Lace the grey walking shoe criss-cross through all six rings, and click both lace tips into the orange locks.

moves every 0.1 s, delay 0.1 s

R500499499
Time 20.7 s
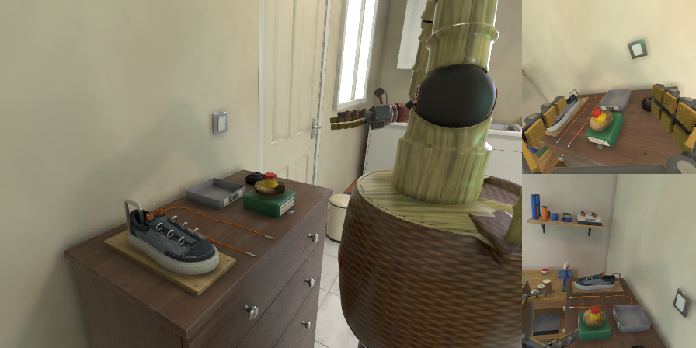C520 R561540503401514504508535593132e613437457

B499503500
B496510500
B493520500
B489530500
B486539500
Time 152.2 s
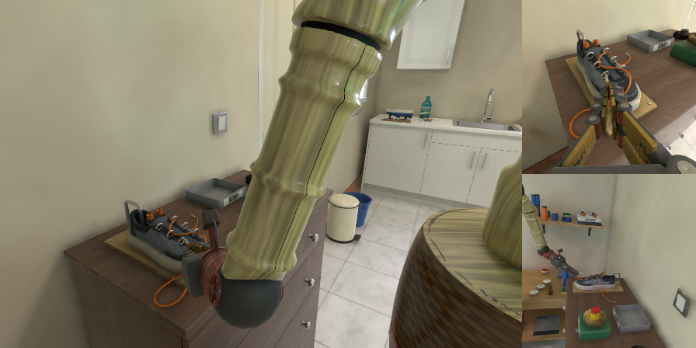C520 R463590376456540580588500548002e536467326

R502500502
R501503503
R501505504
R500504503
hold
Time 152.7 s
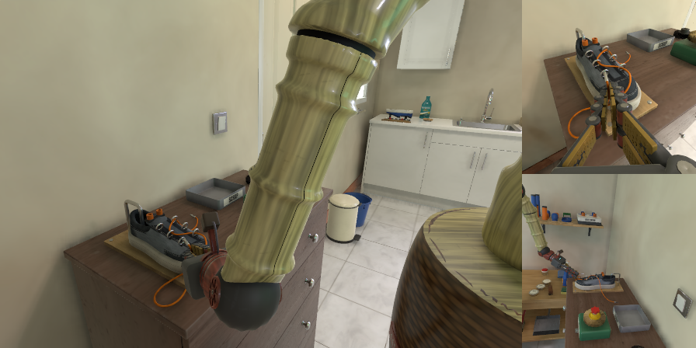C520 R462591377456540580588500548002e535468326

R501499501
hold
hold
hold
R500499502
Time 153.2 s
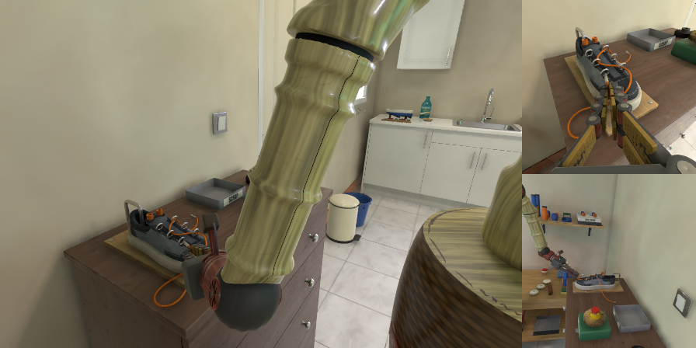C520 R462592377456540580588500548002e535468326

R500500504
R499500505
R499500505
R499500504
R499501505
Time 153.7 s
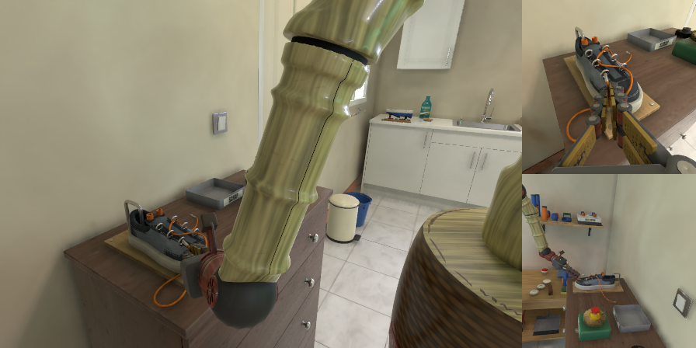C520 R461592378456540580588500548002e534469327

R498501505
R497501505
R497500504
hold
hold
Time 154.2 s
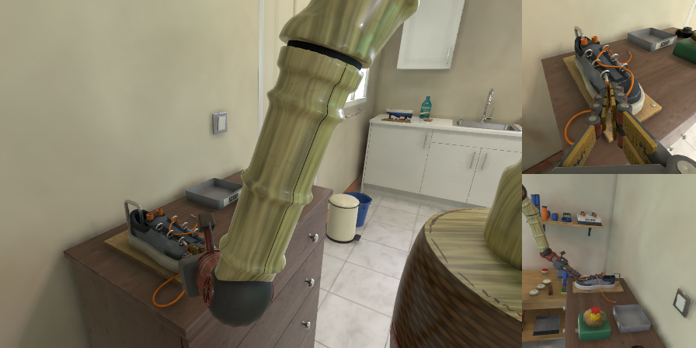C520 R460593379456541580588500548002e533470328

hold
hold
R497500504
R494500505
R492499505499501501500
R491499505498503500500
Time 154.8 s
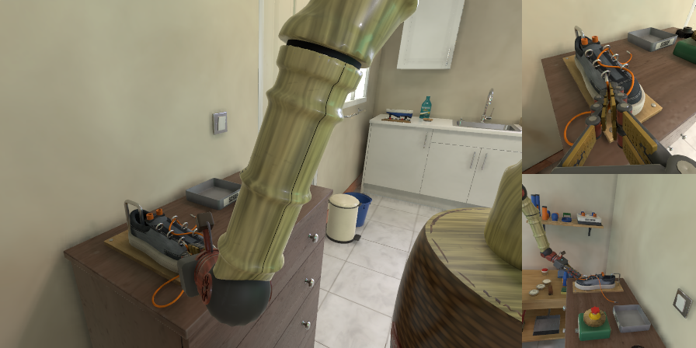C520 R460593379457541580588499548002e533470328

R491498505496507500500
R493498503494512499500
R493498502492514499500
R495498500491515498500
R496498500491515498500
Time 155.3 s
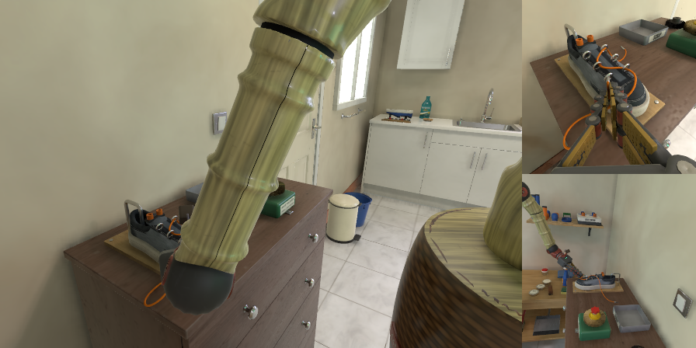C520 R456592380470548582594501534002e528468328

R496496499491516498500
R496495498491515498500
R497496499491515498500
R497497500490514499500
R497497502488513500500
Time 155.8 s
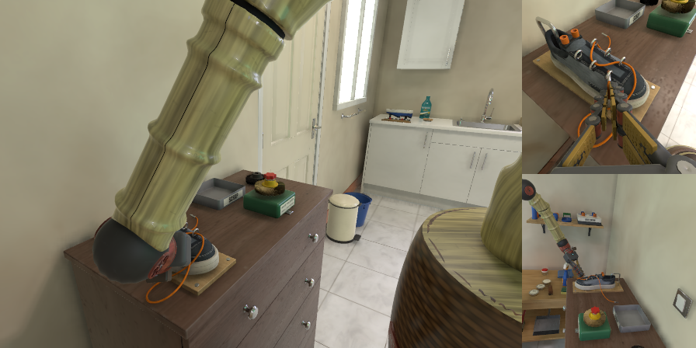C520 R453592380493561579600501508002e522466329

R497496503487512500500
R498496504486511501500
R498497504486509501500
R499496504485506502500
R500495504484502502500
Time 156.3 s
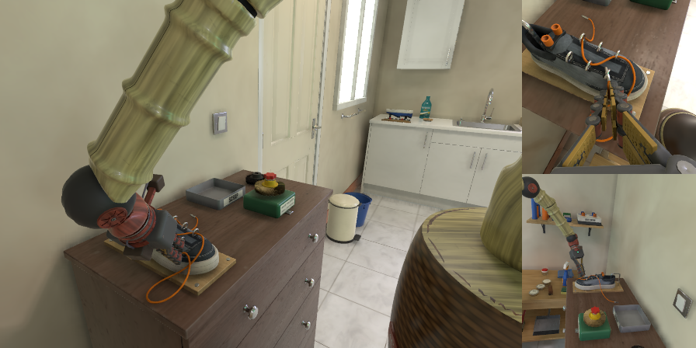C520 R451591380507576565599500489002e519462335

R501496505485498502500
R501499504492497501500
R501503503499497500500
R500503500
R500501500502499500500
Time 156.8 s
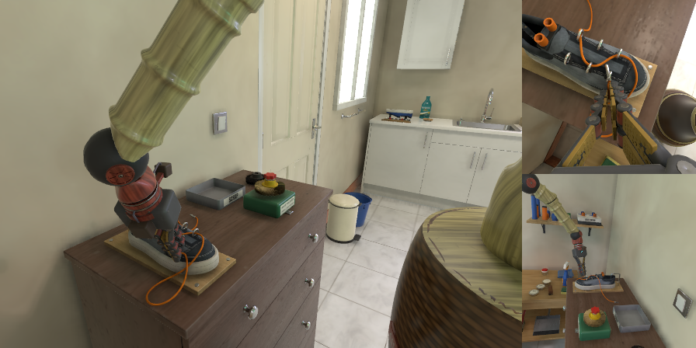C520 R451591382506587549599500489002e521457341

R500498500501500501500
hold
hold
hold
R501499502
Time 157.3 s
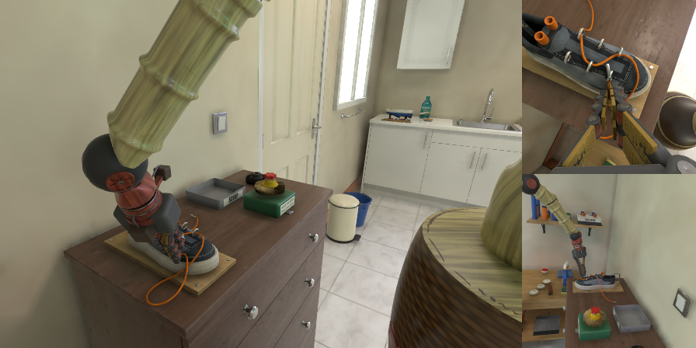C520 R450592382505586550599500489002e521458341

R501499503500500500510
R502498503500500500509
R502498502
hold
hold
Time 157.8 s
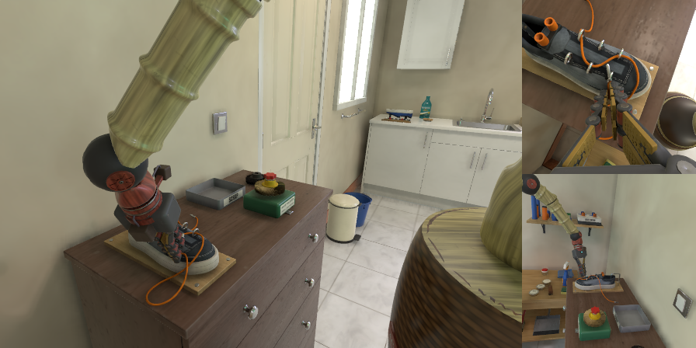C520 R450592383505586550599500489002e521458341

hold
hold
hold
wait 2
R502498501
hold
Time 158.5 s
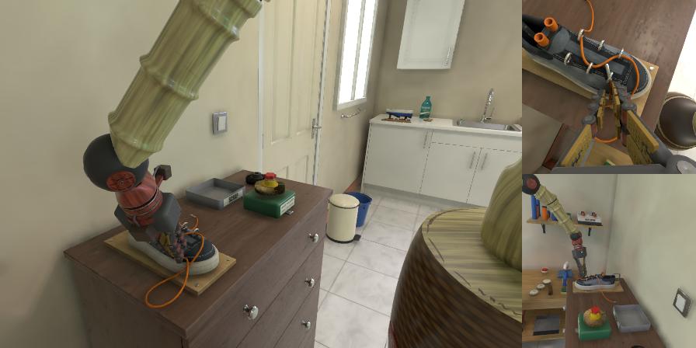C520 R450592383505586550599500489012e521458341

hold
hold
hold
hold
R501492498
R501486496
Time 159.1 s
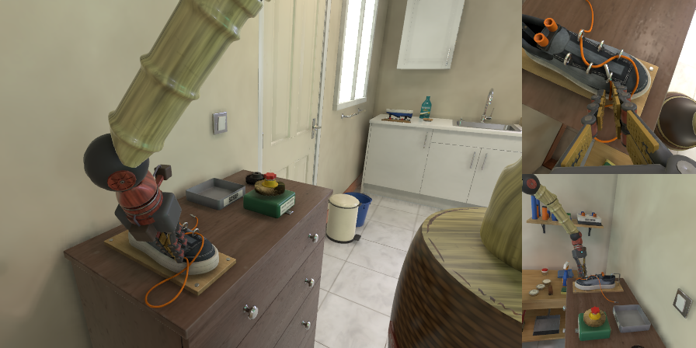C520 R451592383505586550599500489012e521457341

R501478495
R502475497499503500500
R499476502495516500500
R499482506491532501500
R498489510488545502500
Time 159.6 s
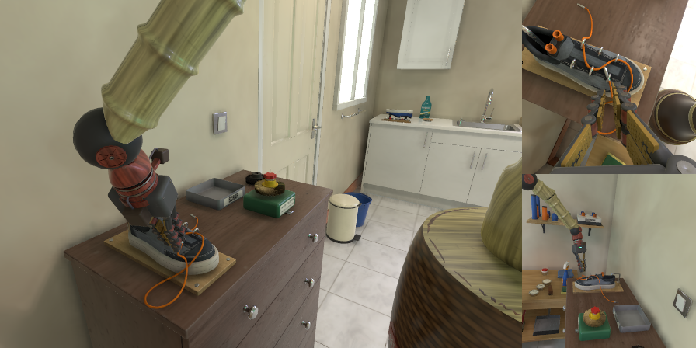C520 R451583381507587549599500486012e523452341

R499493512487550504500
R501495513488552506500
R504495513489552508500
R506495513491552510500
R506496512493552512500
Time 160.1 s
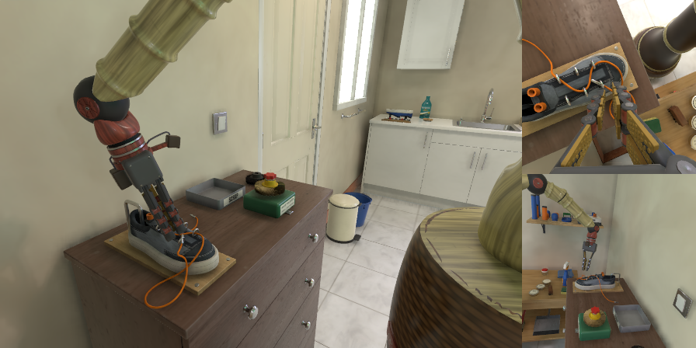C520 R449579387527596511553495415012e518456355

R506497511495553513500
R505497510497552514500
R505496509500552514500
R506497508503552514500
R506497507505551513500
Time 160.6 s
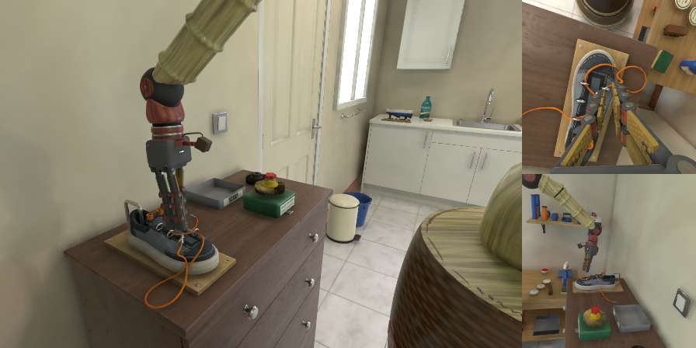C520 R452578392502599489467490406012e529449364

R505497505507550512500
R503498504508545509500
R502500503508539507500
R501502502508534505500
R501508501508533504500
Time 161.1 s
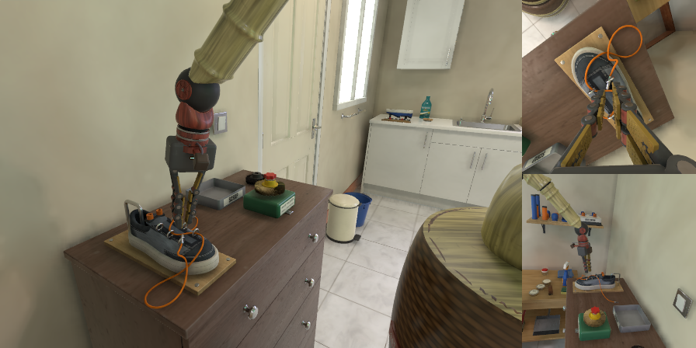C520 R454577396480598508411485458012e540441358

R502513500508530503500
R501510500506519502500
hold
hold
hold
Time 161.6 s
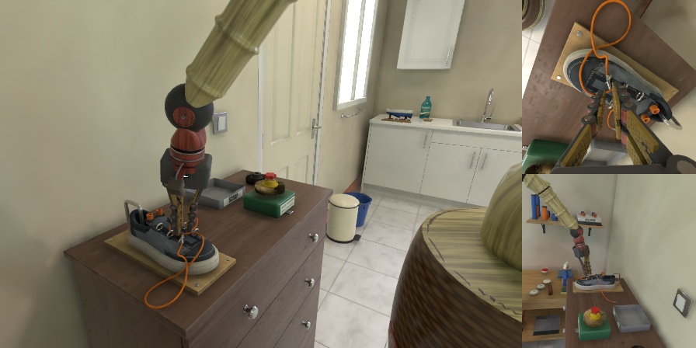C520 R453582396481595526402482494012e539444353

hold
R501504496505503500500
R499509493510505500500
R499510493509504500500
R498506498
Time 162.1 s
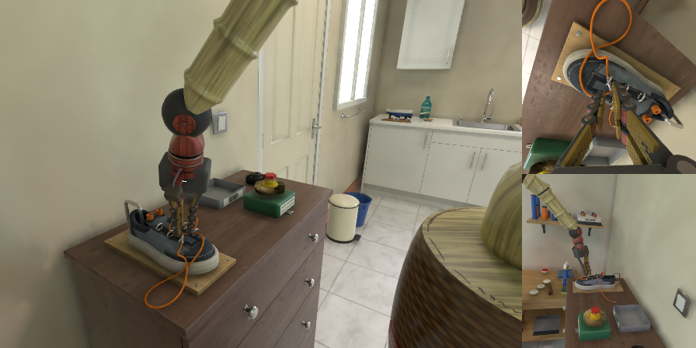C520 R453583395482594530402483496012e538447351

R500505503
R500508504
R499508504500499501488
hold
hold
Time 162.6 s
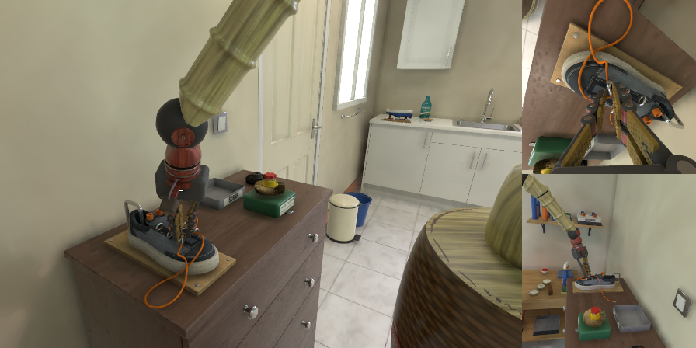C520 R453585394483592536402482497012e537449350

hold
hold
hold
R499508504
hold
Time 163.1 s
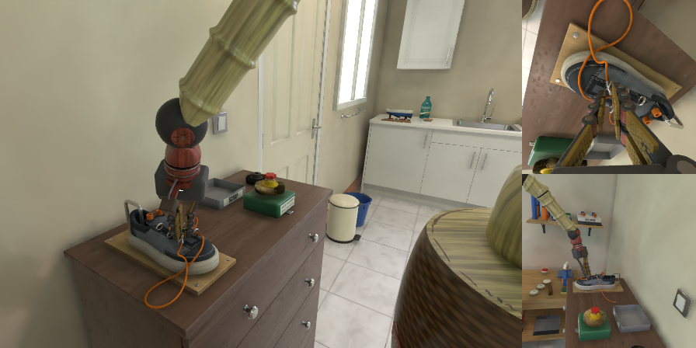C520 R453585394483592536402483497010e537449350

hold
hold
R500504503500500500510
R501500502500500500503
Re509507497
R501499501
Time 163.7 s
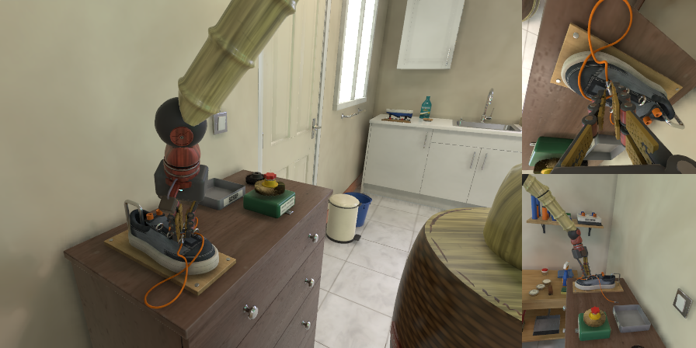C520 R453585394483592535401483498010e537449350

R501497502
R503495502
hold
R503495500
hold
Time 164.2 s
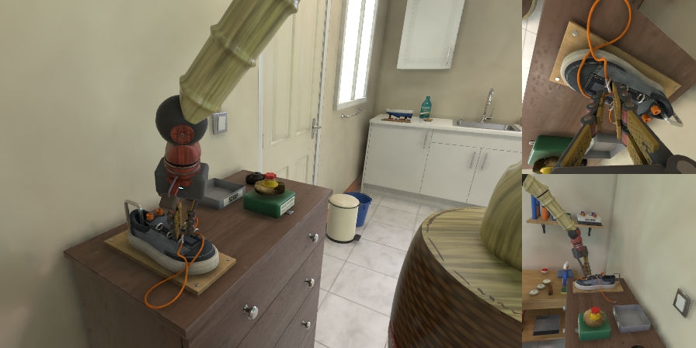C520 R453584394483592536402482497013e539449349

hold
hold
R501499501
hold
hold
hold
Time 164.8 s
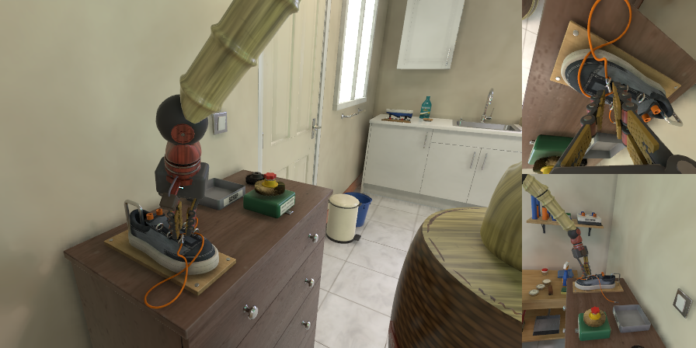C520 R453584394483592536402482497013e539449349

R500501500
R499503500
R499504500
R500503501
R501504501
R501504501
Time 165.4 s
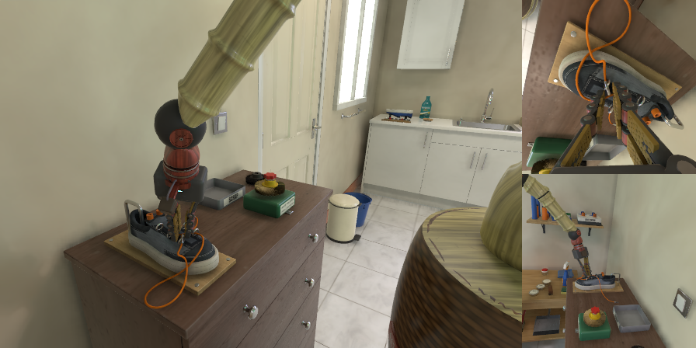C520 R452586394483592536402483497013e538450349

hold
R501502500
R501501500
R501500500500500500487
hold
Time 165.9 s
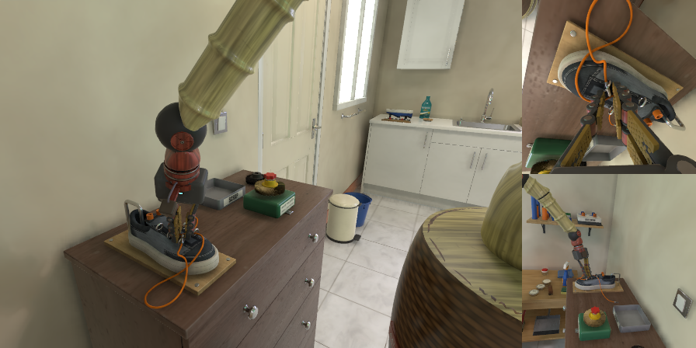C520 R452587395483592536402483497013e537451350

hold
hold
R501499499499500501500
R501499499
hold
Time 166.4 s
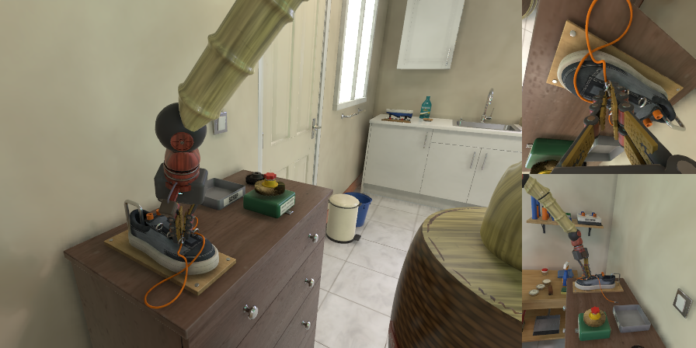C520 R452587395482592536402482497006e537451350

hold
hold
hold
R502498500504501500500
R503496501509502500500
R503495502513502500500
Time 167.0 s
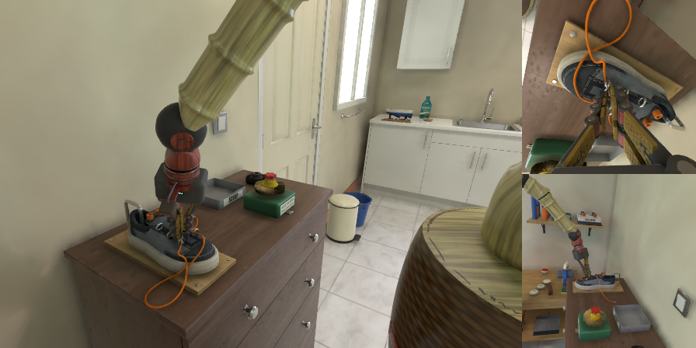C520 R452587395482592536402482497005e538451349

R505498503514503499500
R505495505512506500500
R505493506509508500500
R504495506505505500500
R502497503
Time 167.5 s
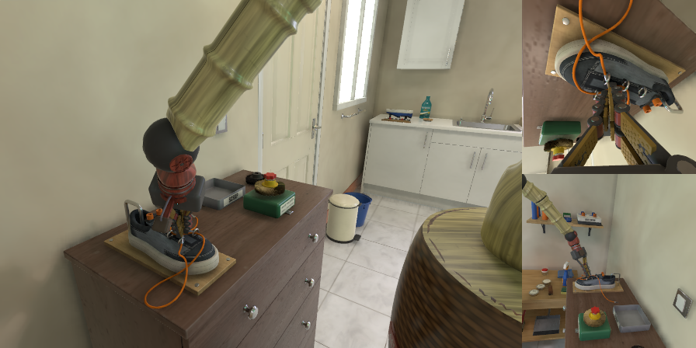C520 R453585396486582556402481502000e539457344

hold
hold
hold
R502497499500500500511
R502495498
R502495497497498500500
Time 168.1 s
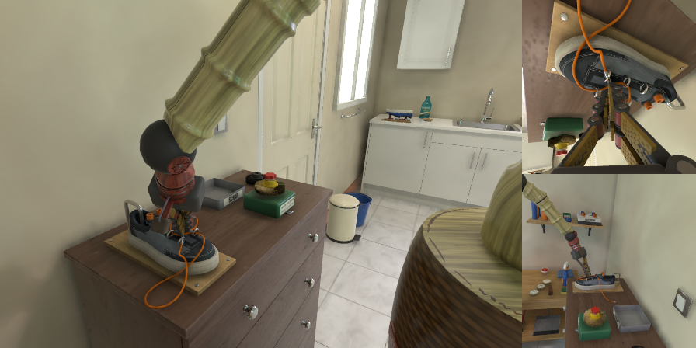C520 R453584397487581557402482503000e539457344

R502496497493496500500
R501497497489494499500
R500496496487493499500
R499497496485492499500
R500498496485492500500
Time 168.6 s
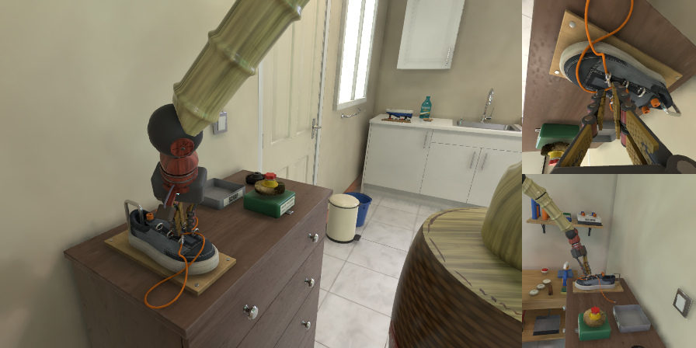C520 R453583395484587546402483498011e540451346

R500497498490495500500
hold
hold
hold
hold
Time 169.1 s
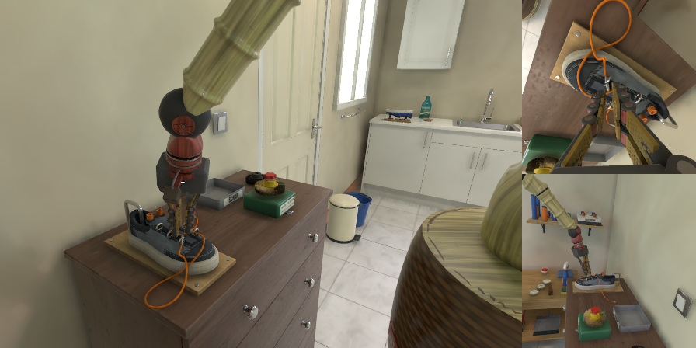C520 R453582394481593532402483493011e540447350

R501502502493499500500
R501506503487499500500
R500507505488499500500
R499506503
R500505501498500500500
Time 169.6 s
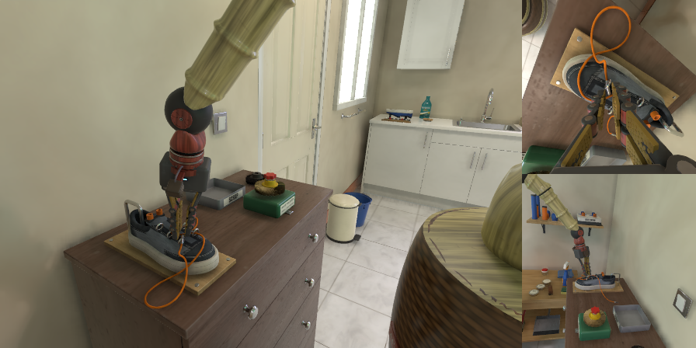C520 R453584395482596520402482494011e537446355

R500505500
R501504499
R501504499500500500489
hold
R501502499
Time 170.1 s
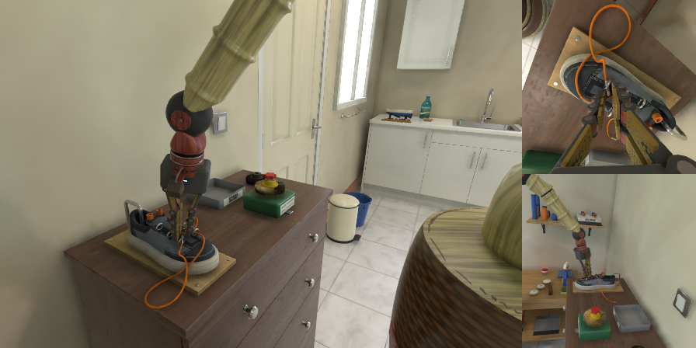C520 R452586395482596519402482494011e536447356

hold
hold
hold
hold
hold
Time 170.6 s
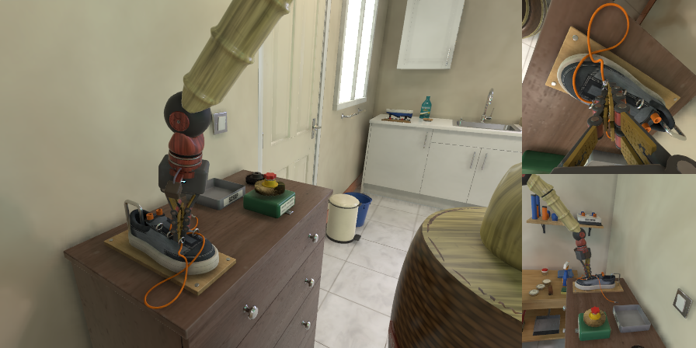C520 R451586396481596519402482494000e536447356

hold
hold
R504500498500500499511
R503499499
hold
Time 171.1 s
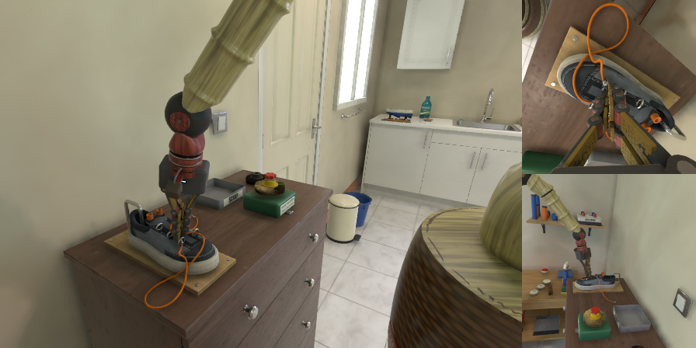C520 R451586396481596519402482494000e536447356

hold
hold
hold
R503496498
R503494498
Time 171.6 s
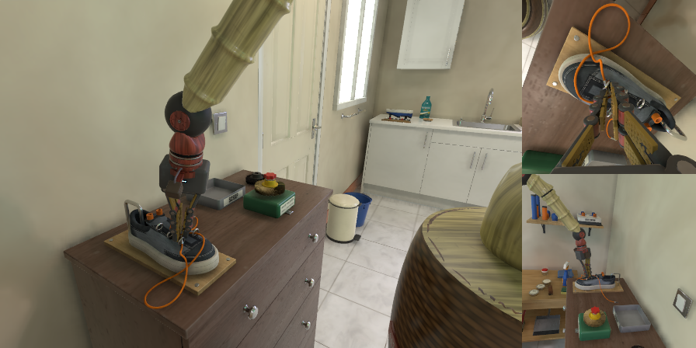C520 R452586395482596519402482494010e536447356

R504492498
R504491498
hold
hold
hold
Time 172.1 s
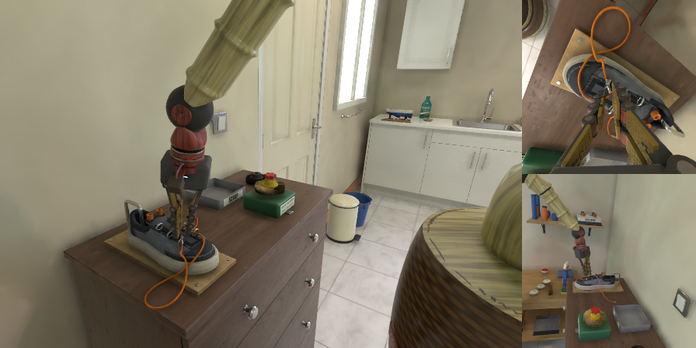C520 R453584395482596519402483494011e538445355

hold
R501498500
hold
hold
R501498499
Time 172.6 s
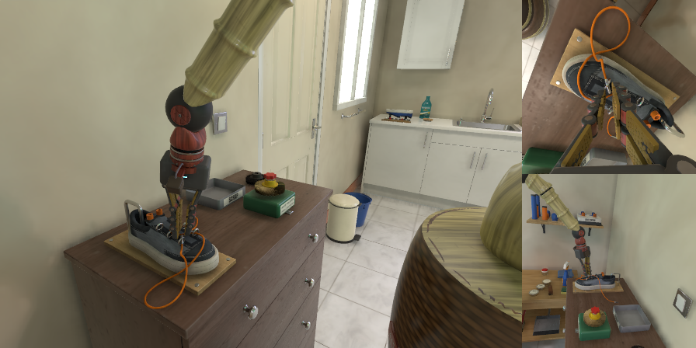C520 R453584395482596519402483494011e537445355

R501498499
hold
hold
R501501501501500500500
R501504503503501501500
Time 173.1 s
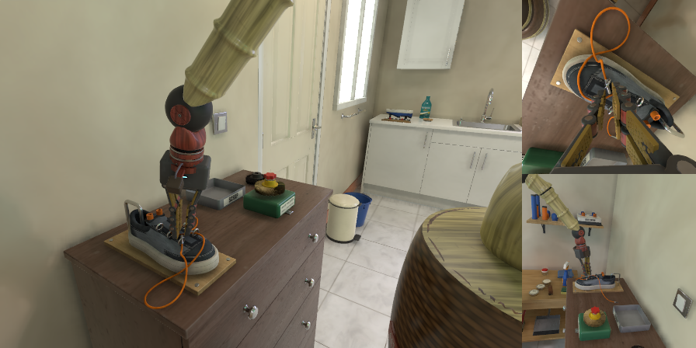C520 R453584395482596519402483494011e537445355

R500506503
R500505501
R500506501
R501506501
R501504501
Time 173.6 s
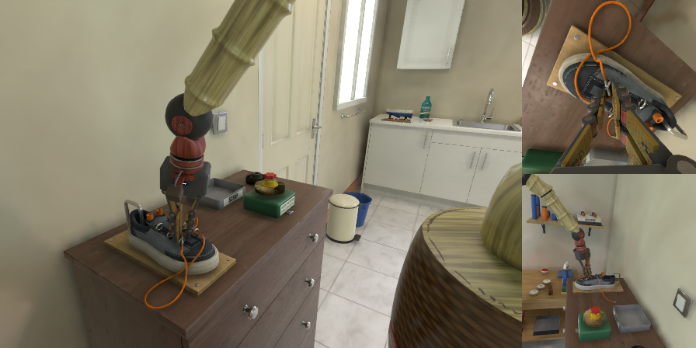C520 R452587396481596522402482495011e536447355

R501504501500500500494
R501504500500500499494
R501504500500500499494
hold
R502503501
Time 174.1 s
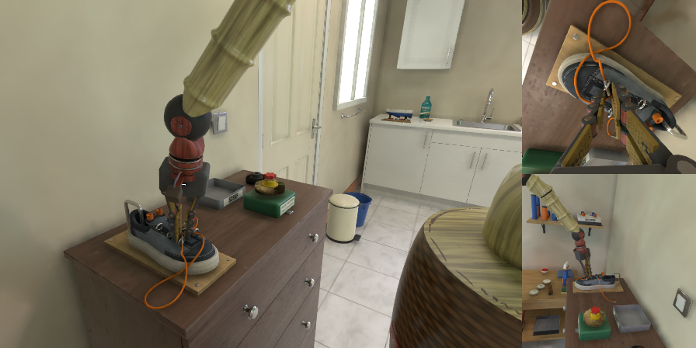C520 R452587396481596522402482495011e535448355

hold
hold
hold
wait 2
R503502500
R504500500
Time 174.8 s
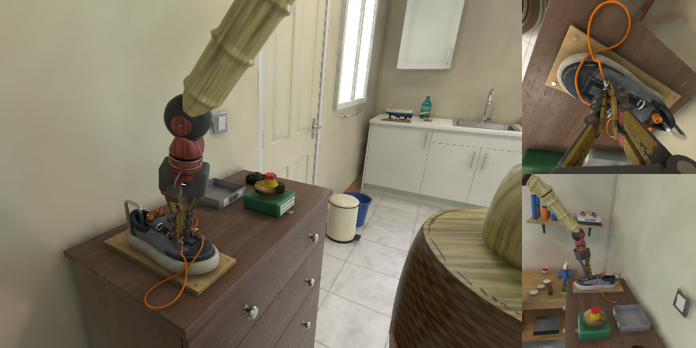C520 R452587396481596522402482494005e536448355

R504499500501501500500
R503499501502501500500
R504501501503501500500
R504500501504501500500
R504500501503501500494
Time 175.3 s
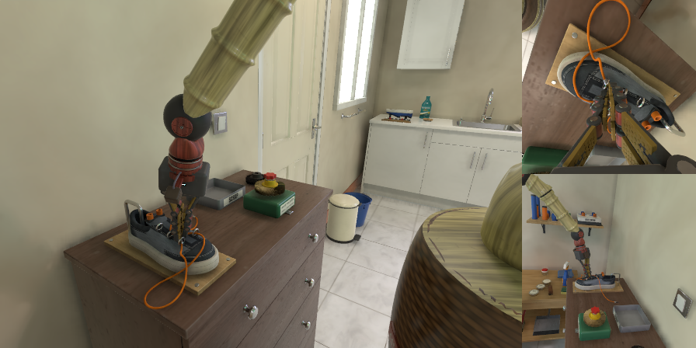C520 R452586396481595525402481495000e536448354

R503500501501500499500
R503500501
hold
hold
hold
